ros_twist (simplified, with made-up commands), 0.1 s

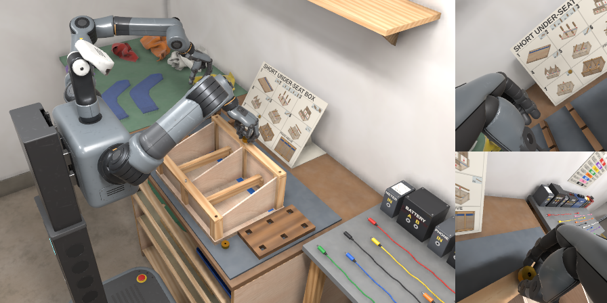R 566 -96 215, -1 0 -100, 56 -83 -1, 19, tips 17 26 123, 25 62 124, 6 62 124, -14 43 57. L 600 277 275, 0 0 -100, -100 -2 0, 54, tips 17 13 122, 24 -58 126, 6 -57 124, -12 -33 68. Base. Camera -204 -1165 1196, 42 66 -62, 84 -54 1

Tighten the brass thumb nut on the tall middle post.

right_twist: {linear: {x: -0.003, y: -0.001, z: -0.001}, angular: {x: -0.04, y: 0.02, z: -1.21}}
right_gripper: {position: 0.004}
right_thumb: {thumb_x: 0.000, thumb_y: 0.000, thumb_z: 0.000}
right_index: {index_x: 0.000, index_y: 0.000, index_z: 0.000}
right_middle: {middle_x: 0.000, middle_y: 0.000, middle_z: 0.000}
right_ring: {ring_x: 0.000, ring_y: 0.000, ring_z: 0.000}
left_twist: {linear: {x: 0.000, y: 0.000, z: 0.000}, angular: {x: 0.00, y: 0.00, z: 0.00}}
left_gripper: {position: 0.054}
left_thumb: {thumb_x: 0.000, thumb_y: 0.000, thumb_z: 0.000}
left_index: {index_x: 0.000, index_y: 0.000, index_z: 0.000}
left_middle: {middle_x: 0.000, middle_y: 0.000, middle_z: 0.000}
left_ring: {ring_x: 0.000, ring_y: 0.000, ring_z: 0.000}
cmd_vel: {linear: {x: 0.000, y: 0.000}, angular: {z: 0.00}}
